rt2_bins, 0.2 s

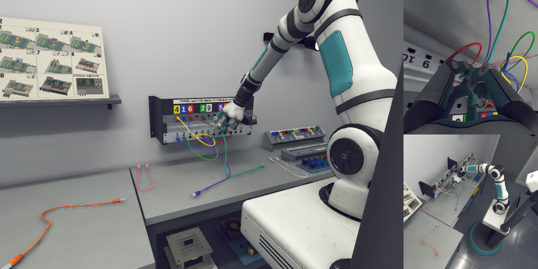R 679 -35 1057, 37 28 -88, 13 93 35, 9, tips 0 -2 138, -14 5 115, 6 14 140, -8 19 142, 21 7 90. Base. Camera -144 447 1308, 87 -40 -27, -41 -91 2

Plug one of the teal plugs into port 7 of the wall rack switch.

0 131 128 116 137 126 126 255 128 128 128 128 128 128 128 128 128 128 128 128 128 128 128 128 128 128
